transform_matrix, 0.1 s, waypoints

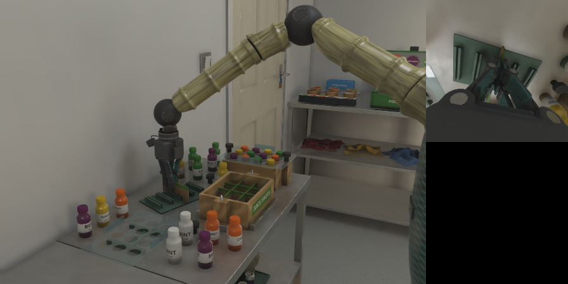R 873 -282 870, 0 1 -100, -46 -89 -1, 2. Base. Camera 316 844 1399, 33 -90 -30, -94 -34 -1
matrix: 0.886 -0.463 0.001 0.873 -0.463 -0.886 0.009 -0.282 -0.003 -0.009 -1.000 0.870; gripper: 0.002
base: 0.000 0.000 0.000

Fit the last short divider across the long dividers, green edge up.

matrix: 0.893 -0.449 -0.002 0.874 -0.449 -0.893 0.010 -0.282 -0.006 -0.008 -1.000 0.870; gripper: 0.000
